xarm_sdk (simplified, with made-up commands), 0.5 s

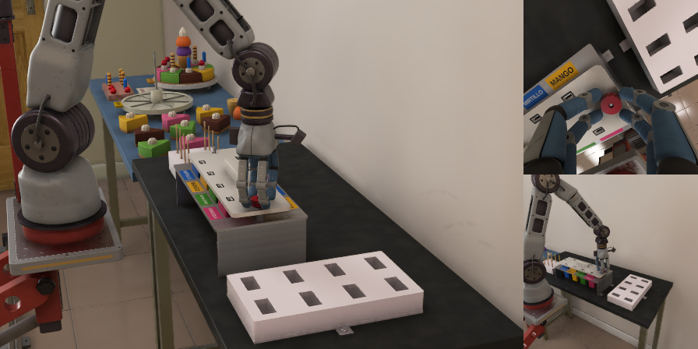R 635 -189 139, 1 -1 -100, -53 -85 1, 24, tips 18 -20 146, 18 20 146, -18 21 146, -18 -20 146. Camera 222 -1509 698, 28 89 -35, 95 -31 -1
arm.set_servo_cartesian([634.7, -189.3, 139.3, 179.7, -0.7, -32.0])
arm.set_gripper_position(162)
arm.move_thumb(18.1, -19.9, 145.9)
arm.move_index(18.4, 20.1, 146.1)
arm.move_middle(-18.4, 20.6, 146.4)
arm.move_ring(-18.4, -20.3, 146.3)

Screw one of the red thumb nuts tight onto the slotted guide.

arm.set_servo_cartesian([634.8, -189.9, 139.3, 179.7, -0.1, 29.1])
arm.move_thumb(18.1, -20.0, 145.9)
arm.move_index(18.4, 20.8, 146.0)
arm.move_middle(-18.4, 20.9, 146.5)
arm.move_ring(-18.4, -19.8, 146.2)
